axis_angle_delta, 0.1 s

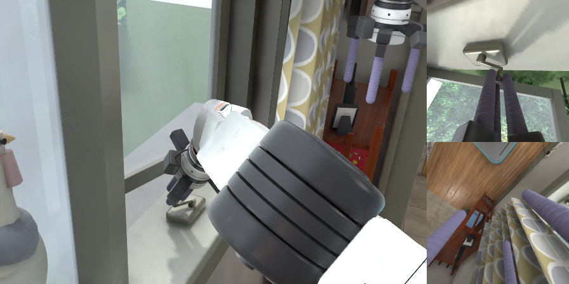R 370 -356 1314, 0 0 -100, 0 100 0, 116. L 688 -117 1103, 49 -29 -82, 7 95 -29, 17. Camera 332 591 1631, 33 -83 -46, -92 -39 5

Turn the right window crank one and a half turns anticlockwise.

right position: 0.0 -0.1 0.0; rotation: -0.66 -0.55 -0.51 0.1
left position: -2.0 0.8 0.0; rotation: 0.78 0.46 -0.42 0.6; gripper: 0.7
